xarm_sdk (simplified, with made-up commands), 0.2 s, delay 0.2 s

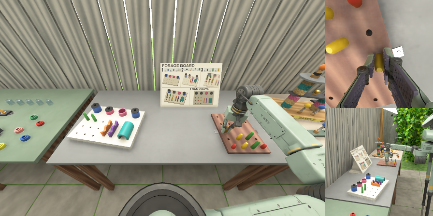R 625 -359 38, 0 0 -100, 34 94 0, 15. Base. Head 0 42. Camera 239 0 553, 74 0 -67, 0 -100 0
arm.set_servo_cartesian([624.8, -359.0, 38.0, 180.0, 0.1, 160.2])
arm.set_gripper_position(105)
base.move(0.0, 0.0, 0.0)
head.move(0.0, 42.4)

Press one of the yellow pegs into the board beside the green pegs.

arm.set_servo_cartesian([626.8, -334.6, 82.0, 180.1, 0.1, 160.1])
arm.set_gripper_position(1)
base.move(0.1, -0.2, 0.0)
head.move(0.1, 42.4)
